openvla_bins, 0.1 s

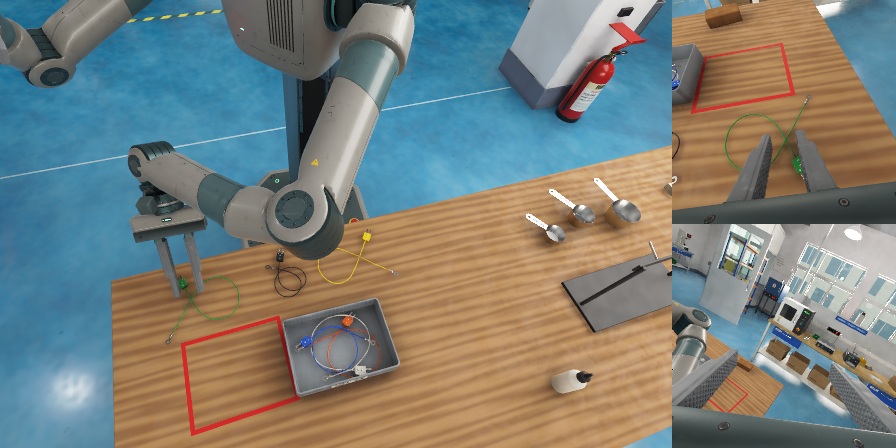R -487 -204 452, 56 78 -29, -73 30 -61, 128. L -303 130 781, 14 95 28, -96 20 -19, 34. Camera 780, 6 -53 -85

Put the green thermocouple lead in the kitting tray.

128 128 128 128 128 128 255 128 129 130 128 128 128 68
